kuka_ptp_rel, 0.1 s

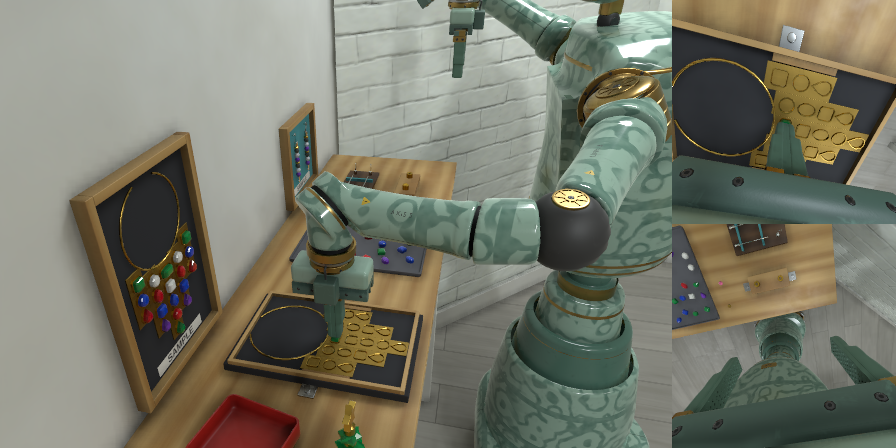R joints 126 31 -79 117 -101 126 -134, 332 -101 301, 0 0 -100, 0 -100 0, 110. L joints 69 71 -64 85 116 -108 -44, 469 500 37, 0 1 -100, -100 1 0, 0. Torso joints 322. Base. Camera 301 1080 558, 23 -84 -49, -97 -25 -4

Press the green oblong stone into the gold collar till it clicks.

R: PTP_REL {A1 0.02, A2 0.20, A3 0.14, A4 0.26, A5 0.08, A6 0.01, A7 0.10}
L: PTP_REL {A1 1.14, A2 0.44, A3 0.14, A4 0.74, A5 1.23, A6 -1.81, A7 1.21}
